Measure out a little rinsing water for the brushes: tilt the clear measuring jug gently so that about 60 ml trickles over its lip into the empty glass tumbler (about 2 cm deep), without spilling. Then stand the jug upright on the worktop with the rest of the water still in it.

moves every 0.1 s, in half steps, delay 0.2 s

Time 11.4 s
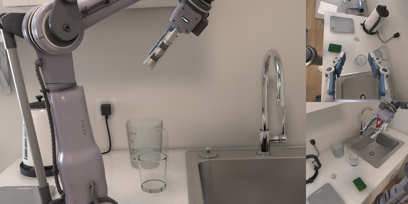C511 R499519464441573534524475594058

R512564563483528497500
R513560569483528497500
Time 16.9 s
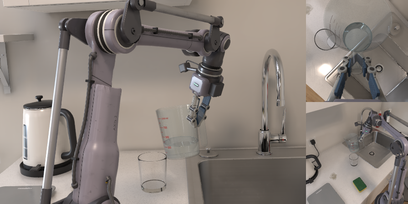C511 R529563496479595525578500563014

R496482401481500485500
R478488404483500487500
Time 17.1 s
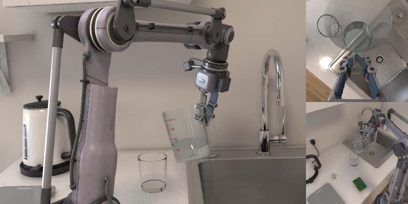C511 R531561485485597518577500564014

R467492413486498488500
R468496427488498490500
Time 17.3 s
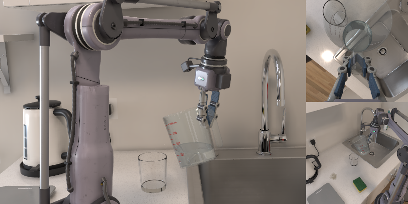C511 R529560475491599511577500563014

R471498442490498492500
R478498459493500495500
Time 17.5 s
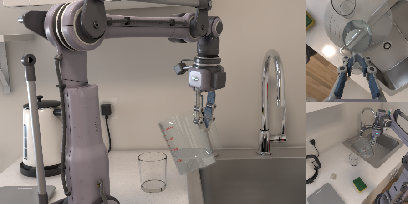C511 R525560465496600505577499564014

R487498474495500497500
R493496487
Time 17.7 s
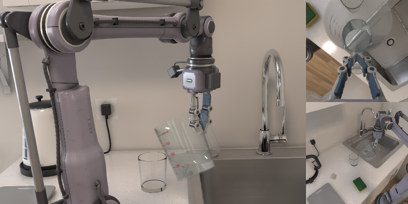C511 R523560461498600502577500564014

hold
R500498500500500502500
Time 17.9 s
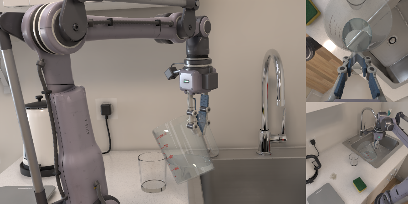C511 R522560460499600502577500564014

hold
hold
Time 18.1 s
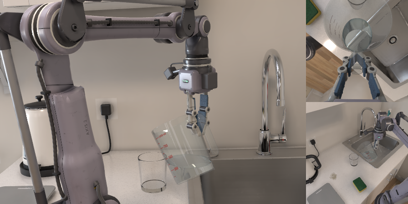C511 R523560460498600502577500564014

R498496502498500498500
R497496505495500495500
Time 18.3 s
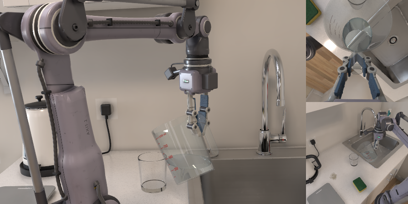C511 R523560460499600501577500564014

R494494509490500492500
R490494512486500488500
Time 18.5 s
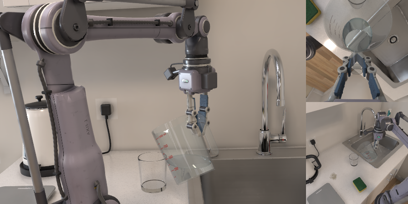C511 R522560460501600499577500564014

R486494515481498487500
R487494517481500485500
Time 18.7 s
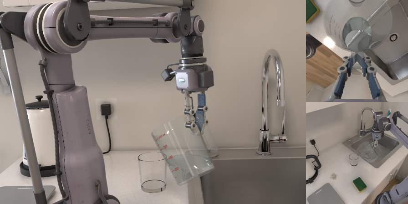C511 R521559462505600493577500564014

R485492519481500483500
R483494519481500483500
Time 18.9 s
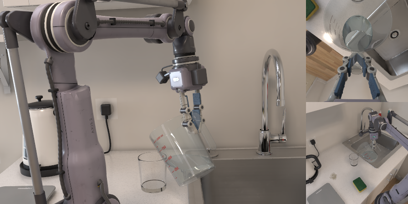C511 R520559463511598485576501565014

R483494519481500485500
R483494519481500485500
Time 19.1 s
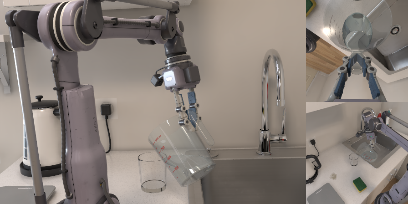C511 R517558466520595476576501565014

R485492519483500487500
R487490517488500488500
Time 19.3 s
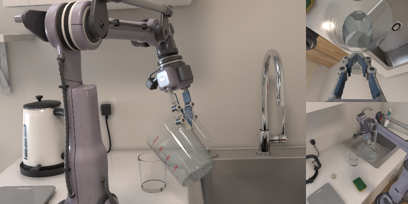C511 R516558467524593471576501565014

R490488512490500492500
R491488508491500494500
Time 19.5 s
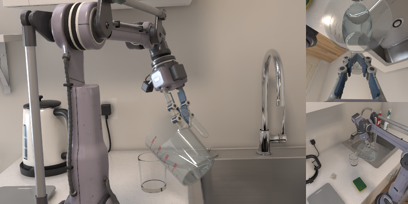C511 R515557469528590466576501564014

R495490507493500495500
R497492505495500497500
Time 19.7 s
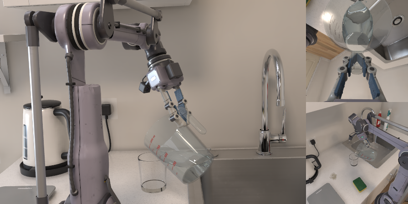C511 R514556470530588463576501564014

R498494502498500498500
hold
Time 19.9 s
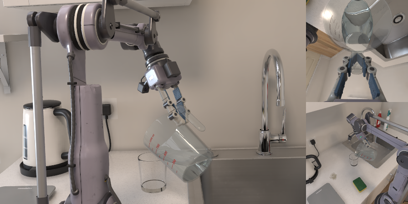C511 R513556471532586461576501564014

R498498500498500498500
hold
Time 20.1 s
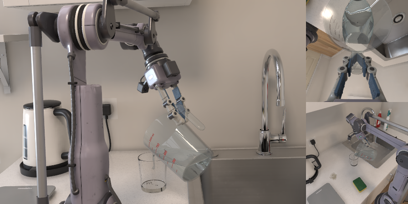C511 R513555471532586461576501564014

hold
R500496502
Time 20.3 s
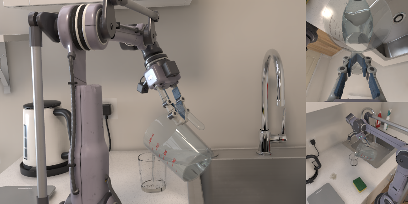C511 R513556471532586460576501564014

R498496502500500498500
hold
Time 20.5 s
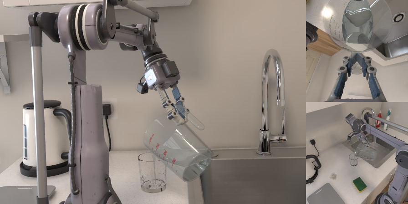C511 R513555471532586460576501564014

hold
R500496500498500500500
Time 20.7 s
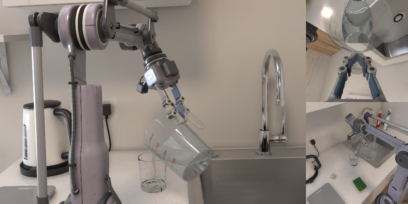C511 R513555471533585460576501564014

hold
R498496502500500498500
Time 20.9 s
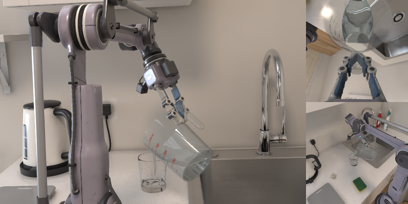C511 R513555471533585459576501564014

R498496502500500498500
hold
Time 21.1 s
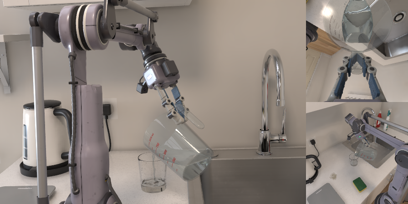C511 R513555471533585459576501564014

hold
hold
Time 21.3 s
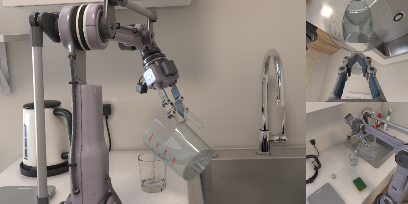C511 R513555471534585459576501564014

hold
hold
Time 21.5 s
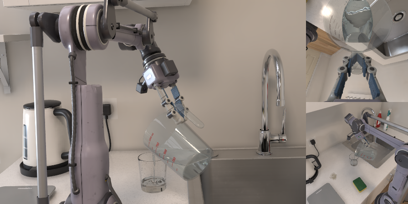C511 R513555471534585459576501564014

hold
hold
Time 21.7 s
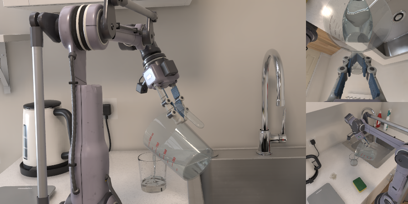C511 R513555471534585459576501564014

hold
R498498500498500498500
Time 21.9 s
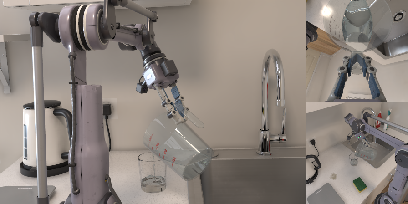C511 R513555471534585459576501564014

hold
R500498500500500500500
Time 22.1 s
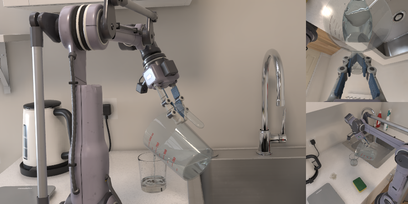C511 R513555471534584458576501564014

hold
R500496502
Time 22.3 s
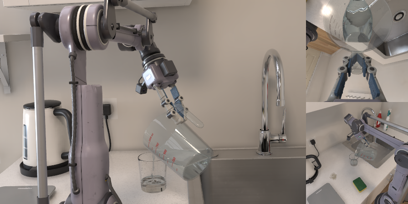C511 R513555471534584459576501564014

R498496502
R498496502498500498500
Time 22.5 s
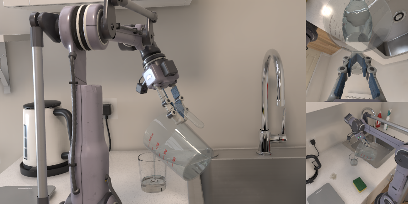C511 R513555471534584459576501564014

hold
R498496502
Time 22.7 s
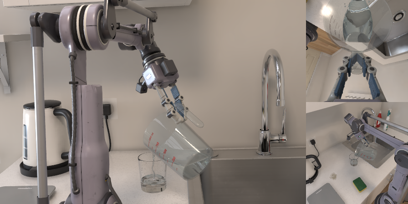C511 R513555471534584458576501564014

R498496500498500498500
hold
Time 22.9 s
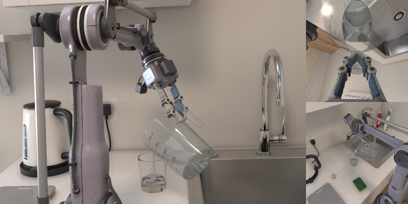C511 R513554472534584458576501564014

R498498502
R502500502502498502500
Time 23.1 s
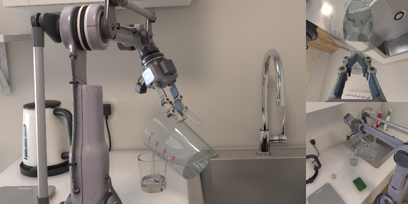C511 R512554472535583457576501564014

R508502499507498507500
R520506496514498512500
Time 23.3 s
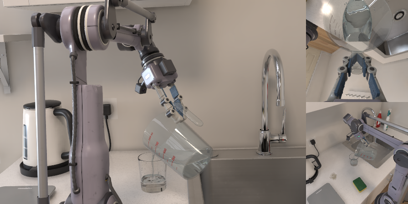C511 R513554472535584458576501565014

R526510495521498516500
R532510498524496520500
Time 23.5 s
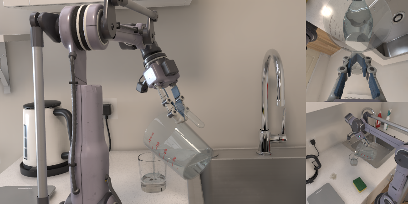C511 R515556471530589464575501566014

R535508502525496524500
R537506511525496524500
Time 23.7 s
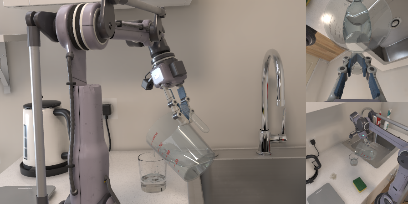C511 R519557471522594474574501567014

R536506520526498522500
R536504530526500522500
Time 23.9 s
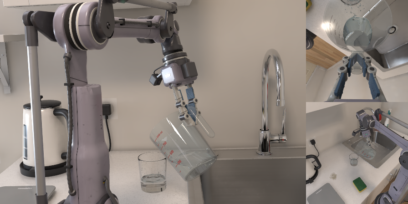C511 R522558472515597481574502567014

R534504538526500522500
R530504551527500523500
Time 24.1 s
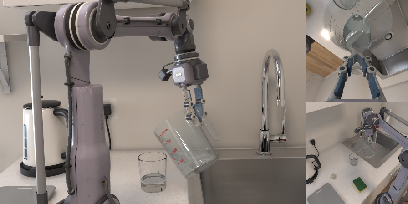C511 R526558475507599491574501568014

R522506561527500523500
R511510569526502522500
